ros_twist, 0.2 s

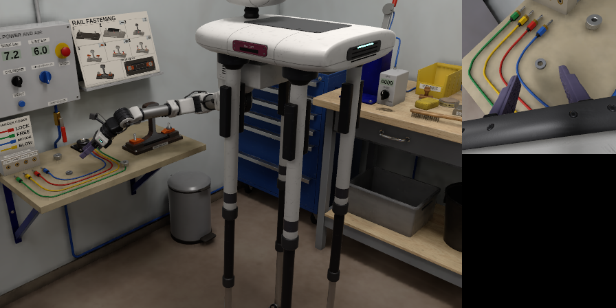R 752 364 95, 49 59 -64, 77 -64 0, 60. Base. Camera -923 1227 880, 64 -66 -41, -72 -70 0

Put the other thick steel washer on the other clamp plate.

twist: {linear: {x: 0.090, y: 0.143, z: -0.080}, angular: {x: 0.01, y: 0.01, z: -0.49}}
gripper: {position: 0.060}
cmd_vel: {linear: {x: 0.000, y: 0.000}, angular: {z: 0.00}}
